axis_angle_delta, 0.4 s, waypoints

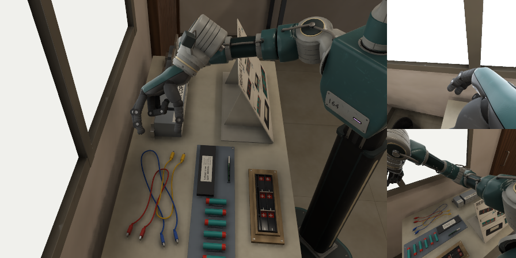R 568 -132 434, 37 59 -72, 75 -64 -15, 67, tips 15 5 124, 24 86 126, 6 89 125, -10 40 66, -21 39 60. Base. Camera 825 388 1012, -39 -58 -71, -83 55 1

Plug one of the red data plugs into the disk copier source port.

position: 2.4 0.6 -10.9; rotation: -0.62 0.78 0.06 19.7; gripper: 3.2; thumb: 0.0 1.8 0.0; index: 0.0 -2.0 0.0; middle: 0.0 -2.0 0.0; ring: 0.0 0.0 0.0; little: 0.0 0.0 0.0
base: 0.0 0.0 0.0
